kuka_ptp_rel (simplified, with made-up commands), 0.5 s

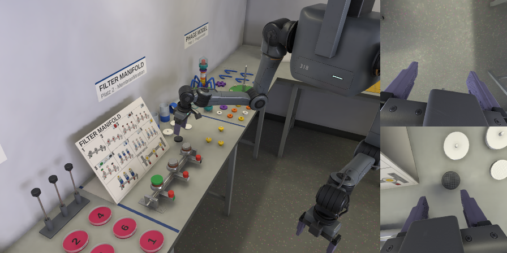R joints -2 7 28 104 5 -96 33, 385 -503 90, 8 -17 -98, -91 -41 -1, 63. L joints 1 1 2 100 6 -101 -8, 438 275 61, 0 0 -100, 0 -100 0, 94. Torso joints 525. Base. Camera 1116 437 904, -54 -63 -56, -76 65 0

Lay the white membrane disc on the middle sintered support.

R: PTP_REL {A1 -3.63, A2 -4.46, A3 15.35, A4 0.07, A5 0.14, A6 4.97, A7 -7.39}
L: PTP_REL {A1 0.06, A2 -0.01, A3 -0.02, A4 -0.05, A5 0.00, A6 0.01, A7 0.02}
